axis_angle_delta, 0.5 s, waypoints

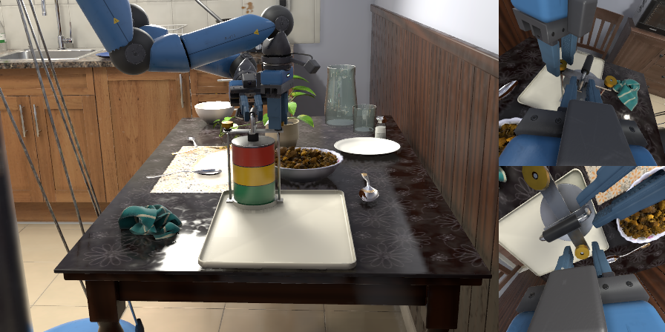R 543 -235 204, 0 1 -100, 63 78 1, 38. L 507 -165 212, -20 -91 -36, -98 21 0, 21. Base. Camera 45 -1526 525, 30 91 -29, 95 -32 -3

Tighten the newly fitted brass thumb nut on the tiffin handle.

right position: 0.0 0.0 0.0; rotation: 0.00 0.00 1.00 24.2
left position: -0.3 -1.5 -0.7; rotation: 0.75 0.03 0.66 0.2
base: 0.0 0.0 0.0
